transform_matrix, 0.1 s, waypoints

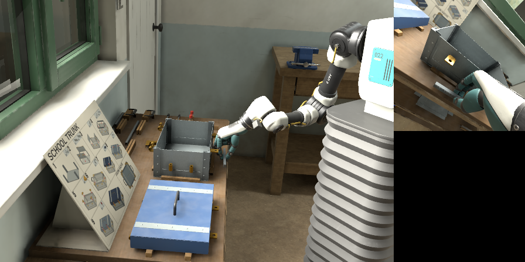R 360 -381 53, 6 -5 -100, 77 -64 8, 4, tips 15 38 124, 24 56 126, 6 57 125, -10 38 59, -21 38 54. Base. Camera 1339 761 765, -55 -74 -38, -81 58 4
matrix: 0.639 0.767 0.060 0.360 0.770 -0.637 -0.049 -0.381 0.000 0.077 -0.997 0.053; gripper: 0.004; thumb: 0.015 0.038 0.124; index: 0.024 0.056 0.126; middle: 0.006 0.057 0.125; ring: -0.010 0.038 0.059; little: -0.021 0.038 0.054
base: 0.000 0.000 0.000

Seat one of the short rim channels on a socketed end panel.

matrix: 0.536 0.843 0.054 0.363 0.844 -0.533 -0.063 -0.364 -0.024 0.079 -0.997 0.086; gripper: 0.000; thumb: 0.018 0.054 0.118; index: 0.022 0.048 0.123; middle: 0.006 0.051 0.122; ring: -0.010 0.039 0.058; little: -0.020 0.038 0.054
